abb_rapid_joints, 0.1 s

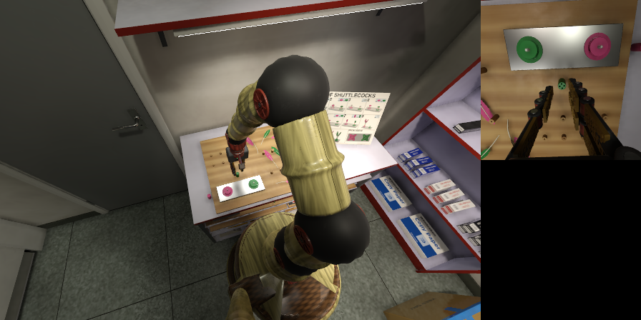R joints -3 3 40 109 -1 28 8, 458 21 88, -1 -1 -100, 7 100 -1, 29. Torso joints 245. Camera 41 168 902, 49 -19 -85, -35 -94 0
MoveAbsJ [-3.0,3.3,39.9,109.0,-0.8,28.0,7.8], vmax, fine, tool0;
g_MoveTo 28.9;
Set_torso [245.2];

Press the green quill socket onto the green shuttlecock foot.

MoveAbsJ [-3.0,4.4,40.6,108.4,-0.2,26.5,7.3], vmax, fine, tool0;
